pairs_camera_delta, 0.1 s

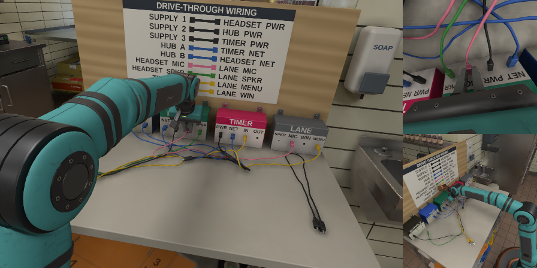R -51 -20 979, 2 56 83, -99 -12 11, 12. Base. Camera 490, 6 -89 -46

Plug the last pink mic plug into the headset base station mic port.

position x=-1 y=+0 z=-1 rotation rx=+0.4 ry=-0.1 rz=+0.2 grip=+11
